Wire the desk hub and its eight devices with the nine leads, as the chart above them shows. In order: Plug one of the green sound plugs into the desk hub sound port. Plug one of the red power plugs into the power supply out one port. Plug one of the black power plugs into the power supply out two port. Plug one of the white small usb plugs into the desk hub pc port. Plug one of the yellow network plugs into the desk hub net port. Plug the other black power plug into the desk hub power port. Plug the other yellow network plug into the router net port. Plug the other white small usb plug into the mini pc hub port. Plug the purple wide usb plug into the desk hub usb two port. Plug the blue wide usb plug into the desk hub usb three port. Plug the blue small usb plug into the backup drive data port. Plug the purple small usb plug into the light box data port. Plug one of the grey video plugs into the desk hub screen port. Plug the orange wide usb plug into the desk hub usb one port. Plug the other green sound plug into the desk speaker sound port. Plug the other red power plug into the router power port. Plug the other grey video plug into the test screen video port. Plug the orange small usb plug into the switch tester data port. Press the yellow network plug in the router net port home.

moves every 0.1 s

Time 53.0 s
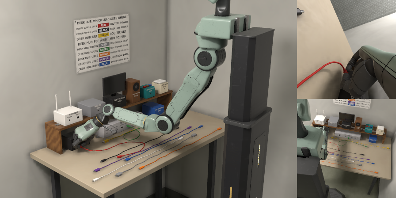C519 R402747759458584534430493429000t524543629i525568630m508555575r486552566e519696721

R498500502
R498500502
R498500502
R498500502
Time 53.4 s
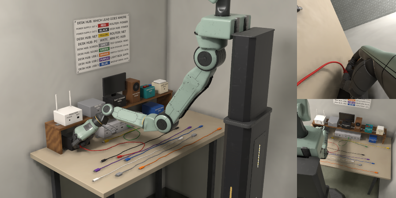C519 R401747759458584534430493429000t524543629i525568630m508555575r486552566e518695722

R498499503500499500500t501511495m500500501r500499501
R497499503t500513493i502488493
R497500504t501516492i503486492r500500501
R497501504t501518490i503484490
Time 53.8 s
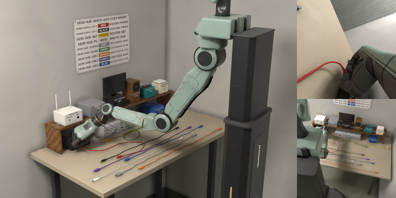C519 R400746760458584533430493429000t524543628i525568630m508555576r486551567e517694723

R497500504t501520489i504482488
Rt502522487i504480486
R497501503
hold
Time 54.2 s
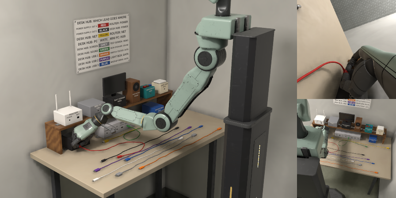C519 R400746760458584533430493428000t524543628i525568630m508555576r486552567e516694723

hold
hold
R497500504501500500500
R496500505
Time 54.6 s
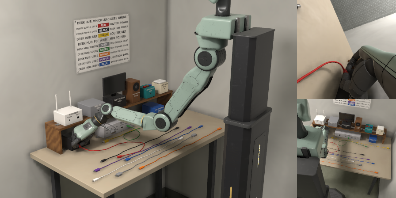C519 R400746760458584533431494428000t524543628i525568630m508555576r486552567e516694723

R496500506501500501500
R495500507
R494500508501500501500
R494500509501500502500t499522487i504480487
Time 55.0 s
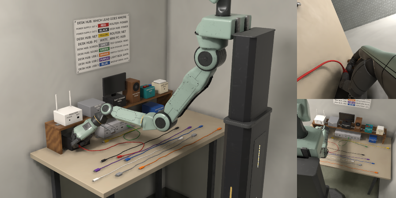C519 R399746760457584534431494428000t526543628i525568630m508555576r486552567e516694723

R493500509
R493500509t499522487
R494500507501500500500
hold
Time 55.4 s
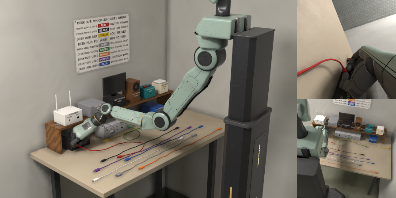C519 R398746762456583534431493428000t525543628i525568630m508554576r486552567e515693724

hold
R499500503t500517491i502484491
R500500501t500506497i501494497
Rt500499500i499500500
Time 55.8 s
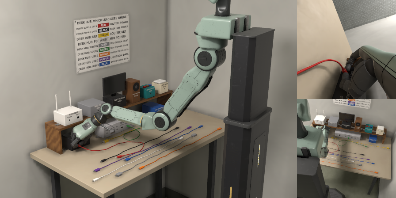C519 R398746762455582535431494428000t525543628i528568630m508555576r486552567e515693724

R501501500i498501500
R505501496501500499500t500499500i499501500
R510502491502500499500t501499500i500501500
R512502487503499499500t501497500i500502499
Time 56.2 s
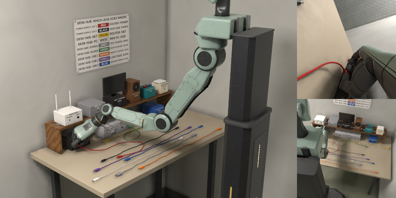C519 R400747760456582536431495427002t525541628i525570630m508555576r486552567e518695722

R511502488503499499500
R506501493t499498500i499503500m500499504r500498503
Rt498500500m500498508r500497507
R500500500500500499500t497500500m500498509r500497508
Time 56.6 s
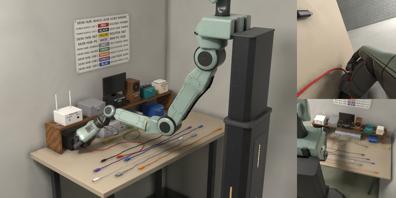C519 R403747757457582538432498427005t525539628i525573630m508553580r486550571e521698719

R500500500m500499508r500499507
Rm500500505r500500505
R500500500t499502500i499499500m500500504r500500504
Rt499505500i500496500
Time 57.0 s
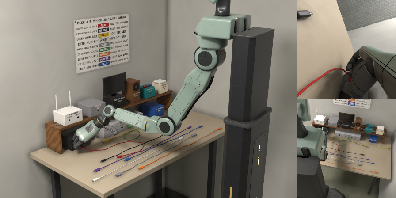C519 R403747757457582538432498427004t523539628i524573630m508552588r486549579e521698719

hold
Rt500504500i500496500
Rt500503500i500496500
Ri500496500
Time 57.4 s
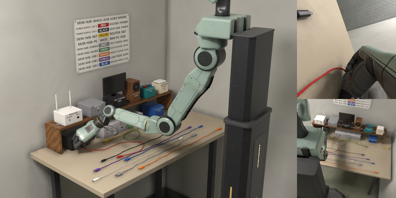C519 R403747757457582538432498427000t522544629i524568630m508552589r486548580e521698719

Rt500503500i500496500
Rt500504500i500496500
Rt500499500i500495500
Rt500501499i500498499
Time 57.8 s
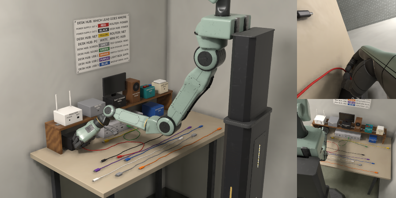C519 R403747757457582538432498427000t522545629i525565631m508552589r486548580e521698719

Rt501505497i501496497m500500498r500500498
Rt501509496i501494496m500499496r500500496
Rt501510495i501492495
R499498501m500500496r500500496
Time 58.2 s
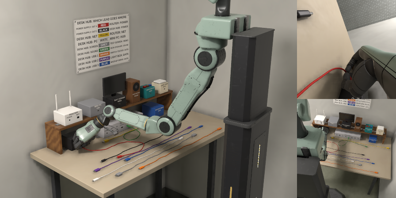C519 R403747757457582538432498427000t522545629i525565631m508551586r486549576e521698719

R498497502i502491495m500500496r500500497
R497497504t501511495m500500496r500500497
R496498505m500500496r500501497
R495498505t501510495m500500496r500501497
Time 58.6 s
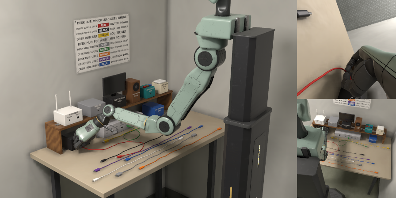C519 R403747757457582538432498427000t523546629i525565631m508552581r486549572e520697720

R494498506m500500496r500501497
R493498507
R493497507m500501498r500501497
hold
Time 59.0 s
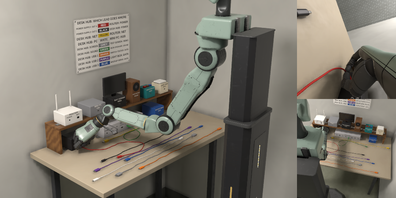C519 R403747758458583537432499426000t523546628i526564630m508552577r486550568e519697720

hold
Rm500502499r500501499
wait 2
R494495508
hold
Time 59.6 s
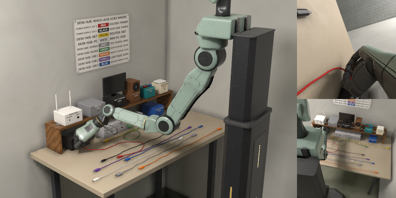C519 R403747758458583537432499426000t523546628i526564630m508554576r486551567e519697720

R493494507502501500500
R493493507503501499500
R493494508500500502500
R493495508496500505500
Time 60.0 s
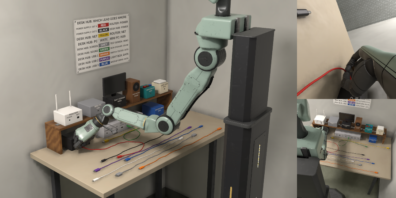C519 R403747758457583537432498426000t524546628i526564630m508554576r486551567e519697720

R493496508500501502500
R493497508505501498500
R494496508501500500500
R494495509496500504500
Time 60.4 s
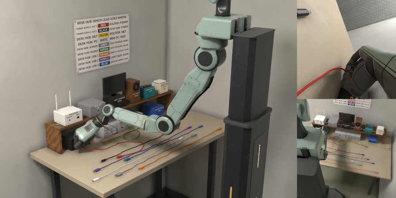C519 R403747758457583537432498426000t524546628i526564630m508554576r486551567e519697720

R494495509498501503500
R493495508502501500500
R493495508503500499500
hold
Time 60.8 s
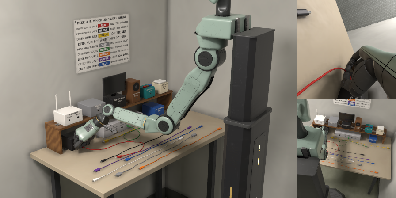C519 R403747758458583537432499426000t524546628i526564630m508554576r486551567e519697720

R493496508
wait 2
R493495508
R493494508
R493493508502501500500
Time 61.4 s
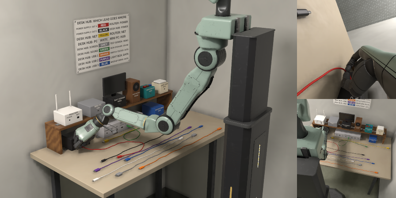C519 R403747758458583537432499426000t524546628i526564630m508554576r486551567e519697720

R493493508503501499500
R492494508500500502500
R493495508497500505500
R493496509500501502500
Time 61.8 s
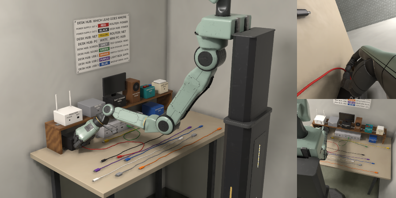C519 R403746758457583536432497426000t524546628i526564630m508554576r486551567e520697720

R493496508504501498500
R493495509501500501500
R494495510497500505500
R494495510499501503500
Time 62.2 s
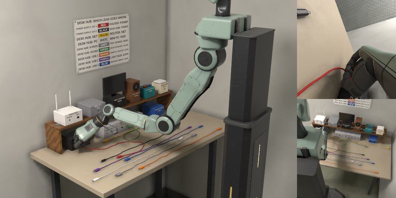C519 R403746758456582536432496426000t524546628i526564630m508554576r486551567e520697721

R493495509502501500500
R492495508
R492495508501500500500
hold
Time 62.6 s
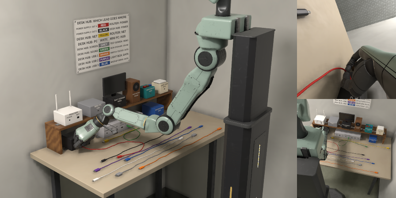C519 R403746758457583537432498426000t524546628i526564630m508554576r486551567e519697720

hold
R497495505501501501500t500508497i501493497m500499501r500500501
R500495502t499502499i500499499m500499506r500498505
R500496501t499496500i499506500m499501509r500497508
